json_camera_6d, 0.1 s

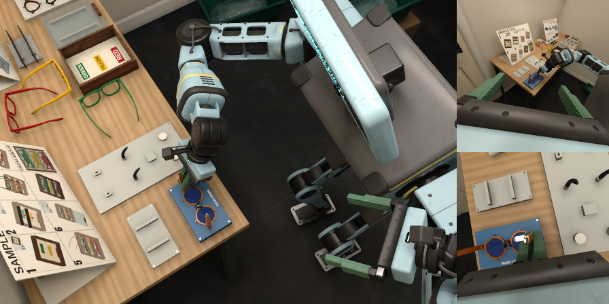R -119 80 1148, -36 61 70, -53 -76 38, 6. L 199 132 737, -82 -13 56, 43 -79 45, 110. Base. Camera 1122, -2 -44 -90
{"right": {"position": [-0.119, 0.080, 1.148], "rotation": [-0.765, 0.234, -0.600, -0.530, -0.757, 0.381], "gripper": 0.006}, "left": {"position": [0.199, 0.132, 0.737], "rotation": [-0.378, -0.604, -0.701, 0.429, -0.786, 0.445], "gripper": 0.110}, "base": [0.000, 0.000, 0.000]}

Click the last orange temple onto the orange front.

{"right": {"position": [-0.119, 0.080, 1.149], "rotation": [-0.766, 0.235, -0.599, -0.530, -0.759, 0.379], "gripper": 0.019}, "left": {"position": [0.199, 0.132, 0.737], "rotation": [-0.378, -0.604, -0.701, 0.429, -0.786, 0.445], "gripper": 0.110}, "base": [0.000, 0.000, 0.000]}
